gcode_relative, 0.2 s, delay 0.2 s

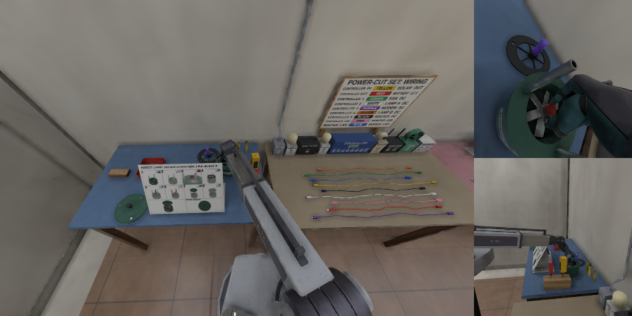R 648 425 85, 0 -20 -98, 82 56 -11, 3, tips 15 31 121, 16 66 122, 7 32 71, -8 28 65, -16 30 56. Base. Camera 28 192 893, 62 17 -77, 27 -96 0

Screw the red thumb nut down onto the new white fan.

G91 G1 X-0.2 Y-0.4 Z0.0 A-0.1 B0.1 C-0.3 S0.0
M100 (thumb) 0.7 -1.8 0.6
M100 (index) 0.0 1.3 0.3
M100 (middle) -0.1 0.3 -1.1
